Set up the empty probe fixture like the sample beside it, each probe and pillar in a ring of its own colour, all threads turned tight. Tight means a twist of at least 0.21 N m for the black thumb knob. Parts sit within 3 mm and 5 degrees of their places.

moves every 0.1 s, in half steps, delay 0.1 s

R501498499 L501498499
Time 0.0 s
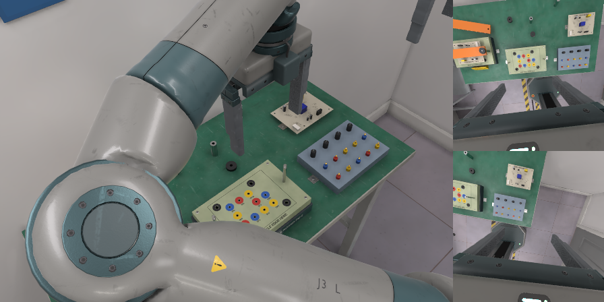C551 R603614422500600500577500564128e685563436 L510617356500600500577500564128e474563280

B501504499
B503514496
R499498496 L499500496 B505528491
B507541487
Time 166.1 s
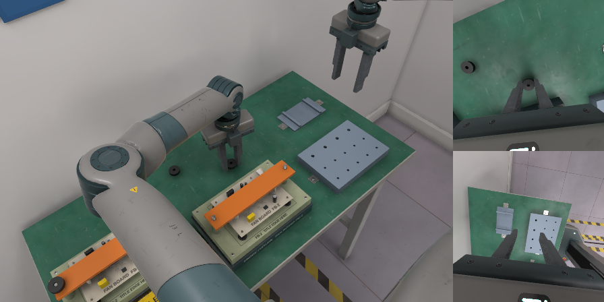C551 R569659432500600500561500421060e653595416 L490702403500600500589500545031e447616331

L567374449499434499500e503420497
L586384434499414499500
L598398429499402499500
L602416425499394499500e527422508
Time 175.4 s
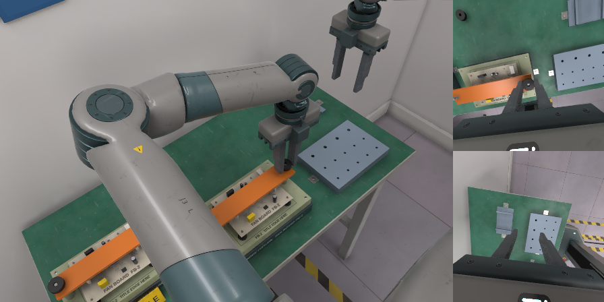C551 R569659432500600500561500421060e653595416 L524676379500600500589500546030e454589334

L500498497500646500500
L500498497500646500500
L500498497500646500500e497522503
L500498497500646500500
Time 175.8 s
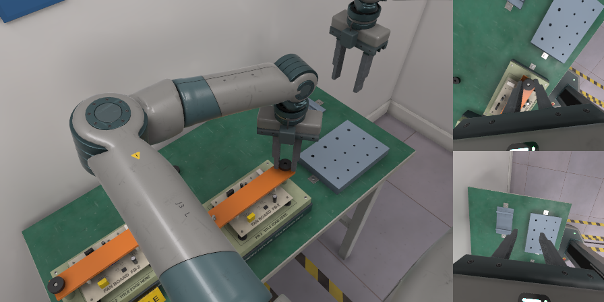C551 R569659432500600500561500421060e653595416 L524676379500600500594500466029e453593334

L500498497500646500500
L500498497500646500500e496522501
L500498497500646500500
L502498496500648500500
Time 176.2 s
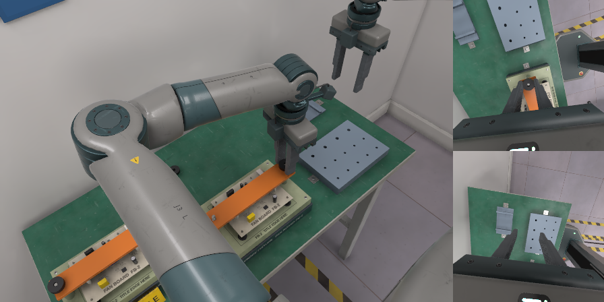C551 R569659432500600500561500421060e653595416 L524676379500600500539500408029e452596334

L502498496500648500500e500518503
L502498496500646500500
L500498497500646500500
L500498497500646500500e499516501
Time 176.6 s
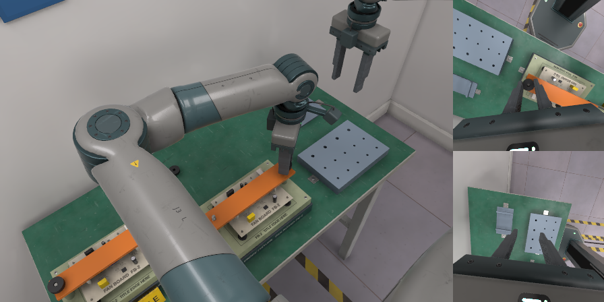C551 R569659432500600500561500421060e653595416 L524676379500600500459500409029e452599334

L500498497500648500500
L500498497500648500500
L500498497500646500500e499514501
L500498497500646500500
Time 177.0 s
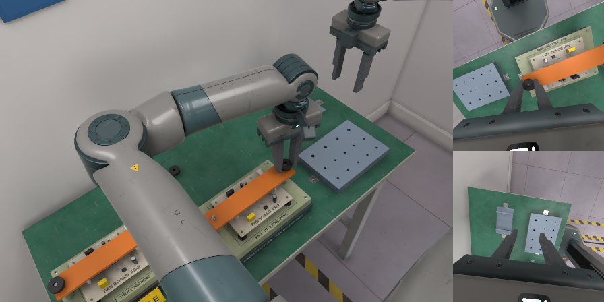C551 R569659432500600500561500421060e653595416 L524676379500600500405500469029e452602335

L500498497500646500500
L500498497500638500500e503512503
L500498497500624500500
L500498497500594500500
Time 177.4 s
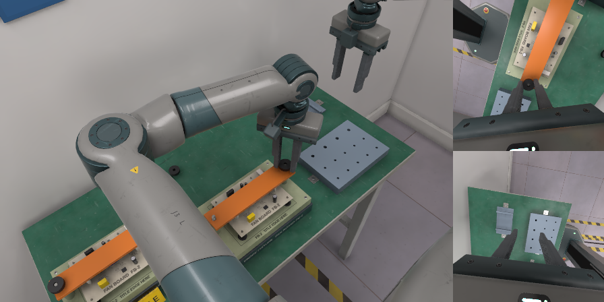C551 R569659432500600500561500421060e653595416 L524676379500600500412500547029e452604335

L500498497500558500500
hold
hold
hold
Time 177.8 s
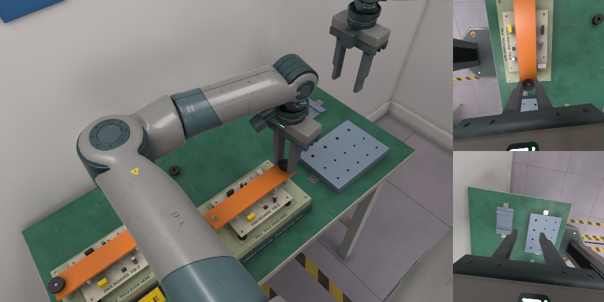C551 R569659432500600500561500421060e653595416 L524676379500600500432500573029e452604335

hold
L500498497500484500514
L500498497500462500500
L500498497500424500500e500496500
L500498497500390500500
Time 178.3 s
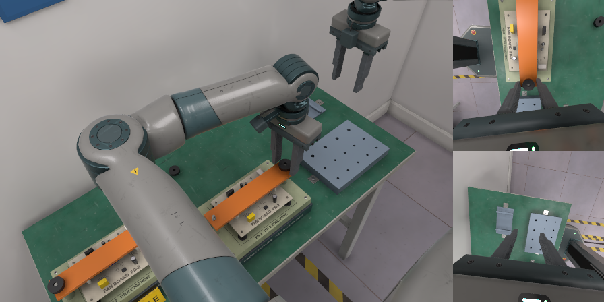C551 R569659432500600500561500421060e653595416 L524676379500600500427500569043e452604335

L500498497500366500500e499488499
L500498497501356499500
L500498497501352499500
L500500497501350499500e503490500
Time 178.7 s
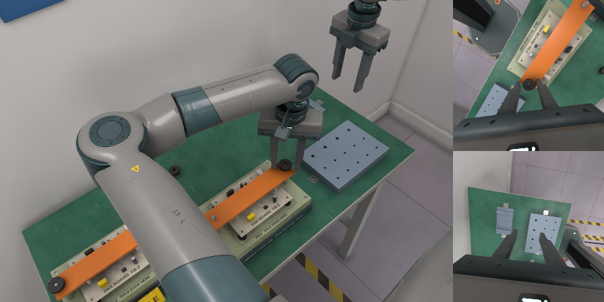C551 R569659432500600500561500421060e653595416 L524676379500600500400500508043e452603335

L499500496500350500500
L499498496500350500500
L500498497500352500500e503486500
L500498497500352500500
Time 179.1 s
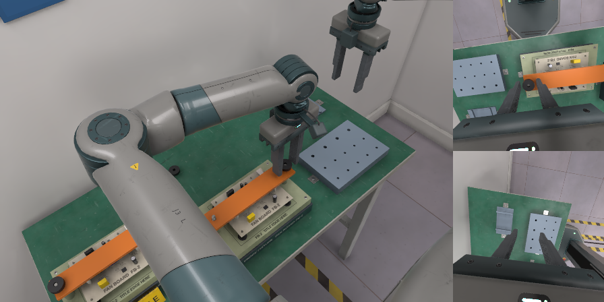C551 R569659432500600500561500421060e653595416 L524676379500600500428500431043e452601335

L500498497500352500500
L500498497500350500500e503486500
L499498499500350500500
L499498499501350499500
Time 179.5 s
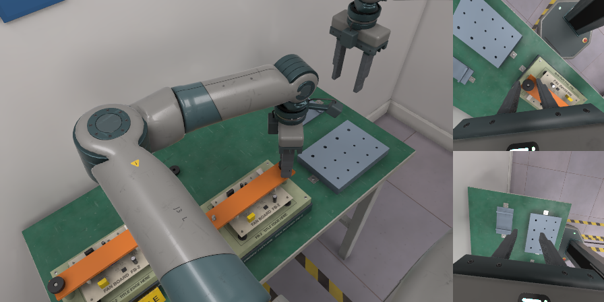C551 R569659432500600500561500421060e653595416 L524676379500600500503500400043e452598335

L499498499501350499500e506482500
L499498496500350500500
L500498497500350500500
L500498497500352500500e506482500
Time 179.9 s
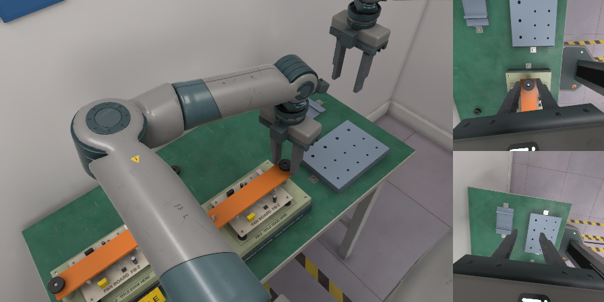C551 R569659432500600500561500421060e653595416 L524676379500600500577500437043e453595334

L500498497501352499500
L500498497501352499500
L500498497501350499500e508478500
L500498497500350500500
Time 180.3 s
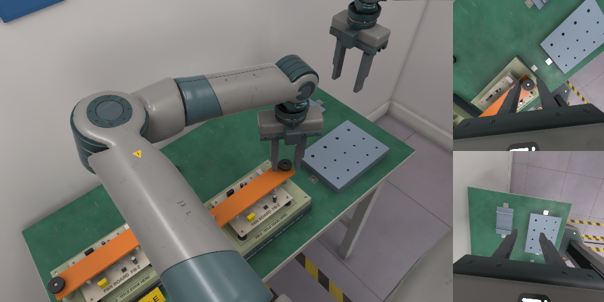C551 R569659432500600500561500421060e653595416 L524676379500600500599500515043e454592334

L500498497499350499500
L500498497500354497500e506476497
L499498499501366499500
L499498496500386500500
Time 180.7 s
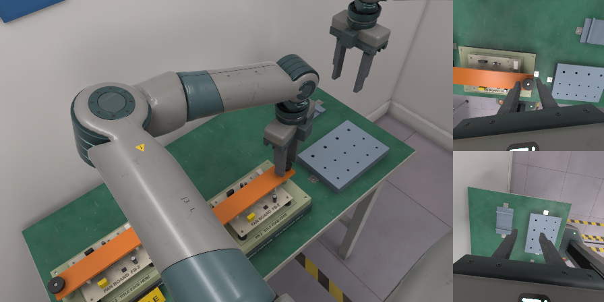C551 R569659432500600500561500421060e653595416 L524676379500600500554500584043e455588334

L499498496500424500500
L500498497500460500500
L499498499
hold
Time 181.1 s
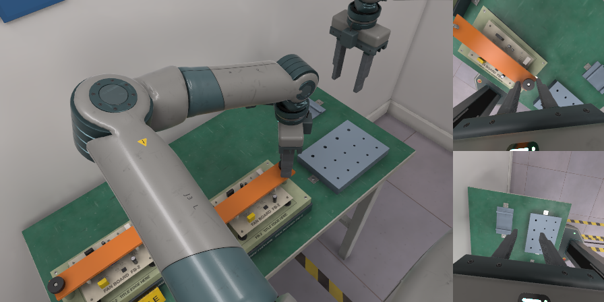C551 R569659432500600500561500421060e653595416 L524676379500600500506500600043e456585334

hold
hold
L500498497500526500479
L500498497500554500500
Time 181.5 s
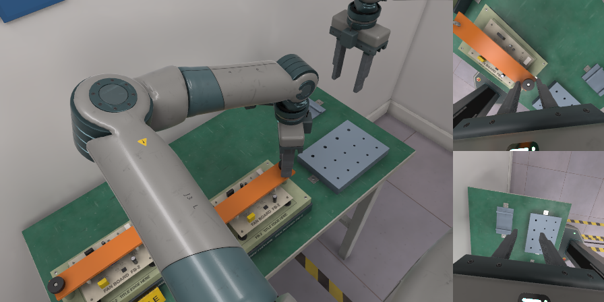C551 R569659432500600500561500421060e653595416 L524676379500600500505500600043e456585334

L500498497500592500500
L499498499500618500500e493520501
L499498499500636500500
L499498499500644500500
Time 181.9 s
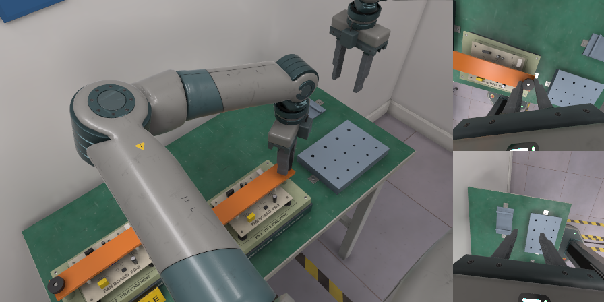C551 R569659432500600500561500421060e653595416 L524676379500600500553500585030e455587334

L499498499500646500490
L499498499500648500500e494526503
L499498499500646500500
L499498499501646501500
